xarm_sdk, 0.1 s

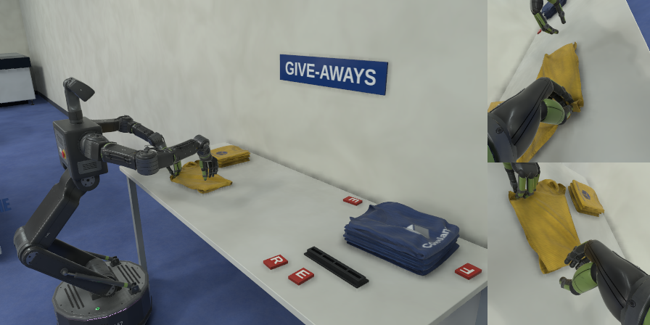R 507 -380 94, -4 -6 -100, 71 70 -7, 29, tips 15 25 124, 21 69 125, 4 69 125, -12 70 122, -28 71 109. L 453 -96 28, 0 -4 -100, -49 87 -4, 0, tips 15 -49 120, 21 -60 126, 2 -56 124, -13 -52 122, -27 -53 110. Base. Camera -386 -2026 828, 53 78 -34, 82 -57 -3
right.set_servo_cartesian([507.3, -380.2, 94.1, -176.0, 0.6, 134.3])
right.set_gripper_position(259)
right.move_thumb(14.7, 24.9, 124.1)
right.move_index(21.2, 69.1, 125.2)
right.move_middle(4.2, 69.2, 125.0)
right.move_ring(-12.4, 69.8, 121.9)
right.move_little(-27.8, 71.3, 109.2)
left.set_servo_cartesian([453.4, -96.1, 28.3, -177.9, -1.0, -150.8])
left.set_gripper_position(0)
left.move_thumb(14.7, -48.7, 120.1)
left.move_index(21.1, -59.7, 125.6)
left.move_middle(2.2, -55.9, 124.5)
left.move_ring(-12.5, -52.3, 122.0)
left.move_little(-27.3, -53.2, 109.6)
base.move(0.0, 0.0, 0.0)

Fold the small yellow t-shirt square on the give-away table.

right.set_servo_cartesian([507.9, -379.0, 92.8, -176.5, 0.3, 135.5])
right.set_gripper_position(266)
right.move_thumb(14.7, 24.3, 124.1)
right.move_index(21.2, 69.7, 125.2)
right.move_middle(4.2, 69.8, 125.0)
right.move_little(-27.8, 71.5, 109.2)
left.move_thumb(20.9, -79.2, 99.8)
left.move_index(19.6, -33.2, 113.3)
left.move_middle(4.2, -44.9, 119.1)
left.move_ring(-12.5, -51.9, 121.9)
left.move_little(-27.2, -53.1, 109.6)
base.move(0.0, 0.1, 0.0)
